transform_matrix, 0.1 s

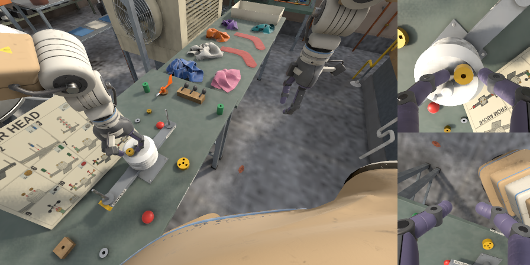R 321 -412 250, 0 0 -100, -88 48 1, 28, tips 0 -23 146, 0 22 146. L 400 81 158, 0 0 -100, 5 100 0, 34, tips 0 26 146, 0 -25 147. Base. Camera 85 -30 600, 55 -22 -81, -37 -93 0
right matrix: -0.476 -0.880 -0.005 0.321 -0.880 0.476 0.004 -0.412 -0.001 0.006 -1.000 0.250; gripper: 0.028; thumb: 0.000 -0.023 0.146; index: 0.000 0.022 0.146
left matrix: -0.999 0.052 0.001 0.400 0.052 0.999 0.003 0.081 -0.001 0.004 -1.000 0.158; gripper: 0.034; thumb: 0.000 0.026 0.146; index: 0.000 -0.025 0.147
base: 0.000 0.000 0.000

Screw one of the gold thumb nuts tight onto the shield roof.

right matrix: -0.476 -0.879 -0.005 0.321 -0.879 0.476 0.004 -0.412 -0.001 0.006 -1.000 0.250; gripper: 0.029; thumb: 0.000 -0.022 0.145; index: 0.000 0.023 0.146
left matrix: -0.999 0.052 0.001 0.400 0.052 0.999 0.003 0.081 -0.001 0.003 -1.000 0.158; gripper: 0.029; thumb: 0.000 0.021 0.146; index: 0.000 -0.020 0.147
